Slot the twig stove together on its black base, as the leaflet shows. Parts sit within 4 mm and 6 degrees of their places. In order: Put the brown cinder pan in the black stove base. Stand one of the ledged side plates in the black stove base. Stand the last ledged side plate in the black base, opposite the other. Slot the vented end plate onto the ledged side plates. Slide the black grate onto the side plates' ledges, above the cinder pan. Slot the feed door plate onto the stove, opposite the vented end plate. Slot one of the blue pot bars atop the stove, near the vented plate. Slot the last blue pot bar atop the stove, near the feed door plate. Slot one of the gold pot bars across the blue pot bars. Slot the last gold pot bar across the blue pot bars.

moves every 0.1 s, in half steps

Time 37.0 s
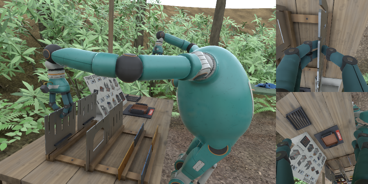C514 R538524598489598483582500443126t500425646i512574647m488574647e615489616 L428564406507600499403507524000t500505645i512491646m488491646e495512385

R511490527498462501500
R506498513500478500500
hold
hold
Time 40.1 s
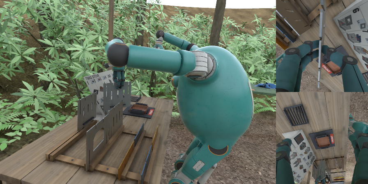C514 R539522602492598482591500459126t500425646i512574647m488574647e615489616 L476549485504600494445508583000t500506645i512492646m488492646e483503413

L548494600500524500500e489482591
L549494599500526500500e494480592
L549490599503528500500e500488595
L549494596502528499500e505498596
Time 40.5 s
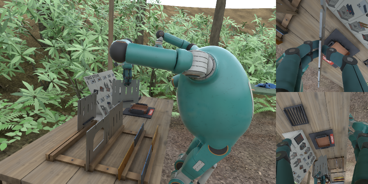C514 R539523602492598481591500459126t500425646i512574647m488574647e614490616 L487549507503600493463508592000t500506645i512492646m488492646e482501434

L549492596500530500500e513496600
L552490597501532502500e522494600
L554490595501532502500e528494598
L553492594500534500500e534492596
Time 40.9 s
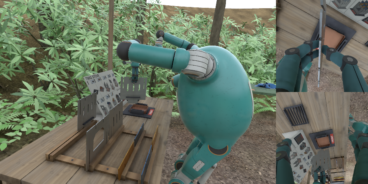C514 R539523602492598481591500459126t500425646i512574647m488574647e615489616 L499548528501600492486508599000t500506645i512492646m488492646e486500457

L550494591500536500500e539494589
L548492585503534500500e544492583
L546498576503530500500e546494573
L542504569500528500500e547498568
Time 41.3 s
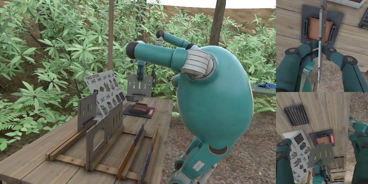C514 R539522602492598481591500459126t500425646i512574647m488574647e615489616 L509548546499600492511508599000t500506645i512492646m488492646e496499476

L532514556500524500500e539506551
L524520542501518502500e530510537
L514518524503510500500e518508522
L509518511502504499500e508508509
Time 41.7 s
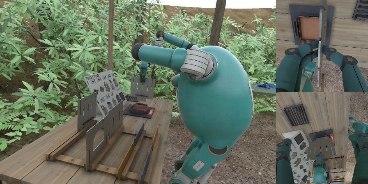C514 R539522602492598481591500459126t500425646i512574647m488574647e615489616 L513553554499600493522507597000t500506645i512492646m488492646e503501485

L503508503500502500500
hold
L500494500
hold
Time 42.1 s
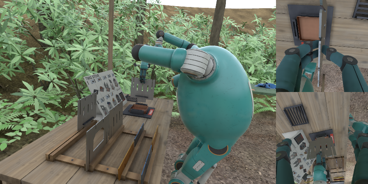C514 R539522602492598481591500459126t500425646i512574647m488574647e615489616 L514554555498600493523507597000t500506645i512492646m488492646e503502485

hold
Lt500478487i500519490m500519490
L500496500
L500498500
